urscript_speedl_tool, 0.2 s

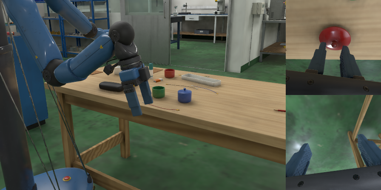R -9 301 805, 25 97 -9, 33 0 94, 94. L -85 414 2027, 29 93 23, -62 0 79, 30. Base. Camera 451, -1 31 95, 100 3 0

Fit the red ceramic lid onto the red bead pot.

speedl(in_tool([0.000, 0.000, 0.000, 0.00, 0.00, 0.00]), a=5) # right
rq_move(0) # right
speedl(in_tool([0.014, 0.001, 0.024, 0.00, 0.02, 0.00]), a=5) # left
rq_move(254) # left
set_base([0.000, 0.000, 0.00])
